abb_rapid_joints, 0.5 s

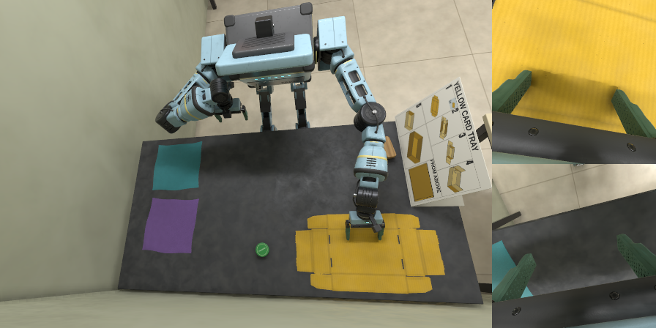R joints 112 43 -51 141 -68 115 -80, 312 -189 984, 0 0 -100, 0 100 0, 110. L joints 111 25 -81 38 -109 51 17, 808 334 818, 58 1 -81, 1 -100 0, 109. Torso joints 343. Base. Camera 944 117 2036, -35 -21 -91, -3 98 -21
T_ROB_R: MoveAbsJ [112.0,43.2,-51.4,140.8,-68.5,115.2,-79.9], vmax, fine, tool0;
T_ROB_R: g_MoveTo 110.0;
T_ROB_L: MoveAbsJ [110.5,25.5,-81.0,38.2,-109.3,50.6,17.1], vmax, fine, tool0;
T_ROB_L: g_MoveTo 108.7;
Set_torso [343.4];
Set_base [0.0,0.0,0.0];

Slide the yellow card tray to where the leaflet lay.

T_ROB_R: MoveAbsJ [112.0,43.2,-51.4,140.6,-68.5,115.3,-80.0], vmax, fine, tool0;
T_ROB_L: MoveAbsJ [110.4,25.0,-82.8,43.8,-112.6,51.8,24.8], vmax, fine, tool0;
